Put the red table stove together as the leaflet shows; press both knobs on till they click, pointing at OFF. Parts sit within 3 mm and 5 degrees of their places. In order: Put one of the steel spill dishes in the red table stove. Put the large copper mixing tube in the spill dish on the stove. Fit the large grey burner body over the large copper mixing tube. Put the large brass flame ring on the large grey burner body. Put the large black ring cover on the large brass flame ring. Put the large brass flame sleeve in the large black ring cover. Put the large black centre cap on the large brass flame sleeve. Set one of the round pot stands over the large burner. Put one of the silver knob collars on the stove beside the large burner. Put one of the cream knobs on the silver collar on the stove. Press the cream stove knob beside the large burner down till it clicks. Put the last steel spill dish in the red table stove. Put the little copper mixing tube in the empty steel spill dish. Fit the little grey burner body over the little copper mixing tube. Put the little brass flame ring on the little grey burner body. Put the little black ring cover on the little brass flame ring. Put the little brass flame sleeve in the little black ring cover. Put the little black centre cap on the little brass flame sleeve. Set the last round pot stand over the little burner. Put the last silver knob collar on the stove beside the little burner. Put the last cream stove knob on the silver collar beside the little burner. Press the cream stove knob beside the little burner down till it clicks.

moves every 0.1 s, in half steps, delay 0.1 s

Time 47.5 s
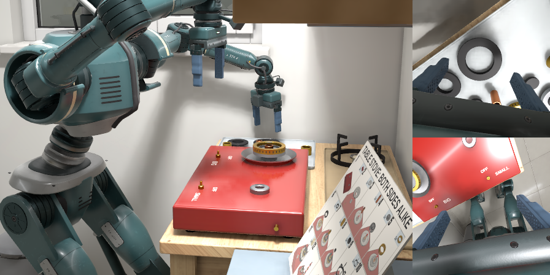C515 R502569623500600500458500409110e462524559 L552636778509599506557500418101e476558774

L500530502
L500550502
L500558504
L500548500
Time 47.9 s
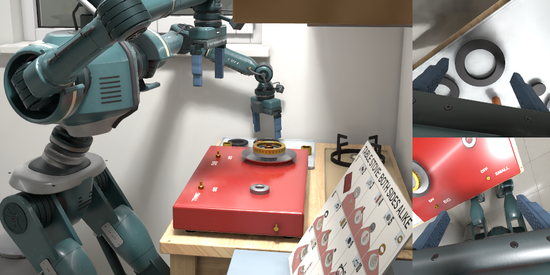C515 R502569623500600500458500409110e462524559 L552645778509599506557500418101e479559773

L500532500498500500488
L500516500
hold
L500502500
